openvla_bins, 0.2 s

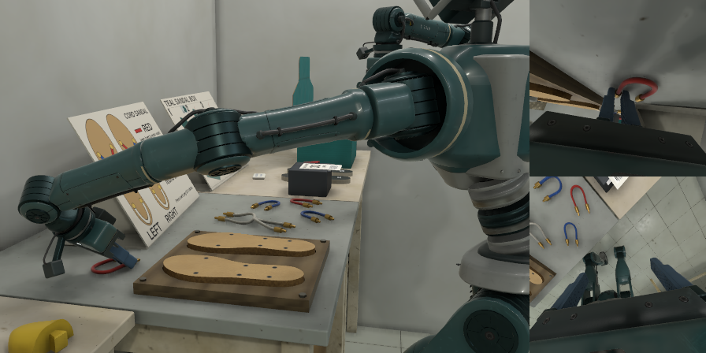R 296 -170 1309, 0 98 21, 68 -16 72, 110. L -256 153 976, 45 56 69, -78 -13 61, 12. Base. Camera 375, 0 -98 -21

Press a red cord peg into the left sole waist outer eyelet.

128 128 128 128 128 128 255 128 128 128 128 128 128 1 128 128 128
